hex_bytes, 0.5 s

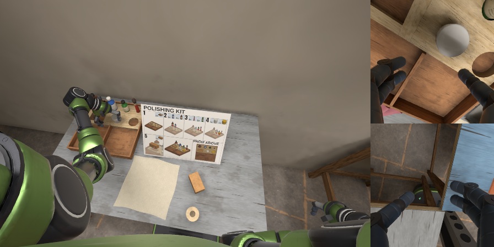R 501 725 10, 11 98 -15, 11 -16 -98, 53, tips 0 -36 146, 12 34 146, -12 34 146. L -423 797 507, -1 100 -1, 95 1 33, 77, tips 0 48 145, 12 -46 147, -12 -46 146. Base. Camera 887, 0 85 52, 100 0 0

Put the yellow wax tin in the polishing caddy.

8018058018008008009398008008008008008008008008002D640083C7F9810331602800800800800800800800800800800800800
